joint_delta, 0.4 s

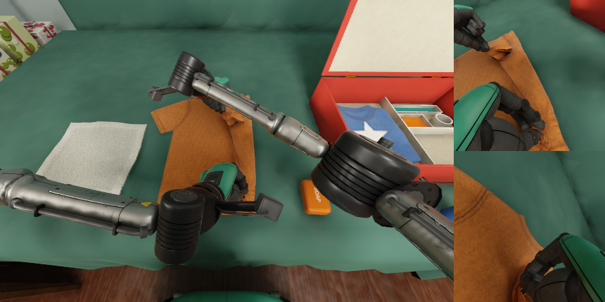R joints 92 -2 -67 64 14 -92 48, 709 20 45, -1 -36 -93, 100 -2 0, 0, tips 16 49 121, 18 56 126, 6 50 123, -10 43 56, -22 42 51. L joints 99 39 -99 138 23 -79 112, 442 -29 39, -1 -35 -94, -100 2 0, 0, tips 17 -44 123, 28 -52 125, 8 -52 124, -10 -43 56, -22 -41 51. Torso joints 20. Base. Head 0 27. Camera 296 0 434, 56 0 -83, 0 -100 0

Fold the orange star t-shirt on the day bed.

R533463425428544529537500t503523487i501481492m499488493r500500500l501499500 L483537485508462543508500t502472485i491516493m496513492r500501501l501500500 B500500500
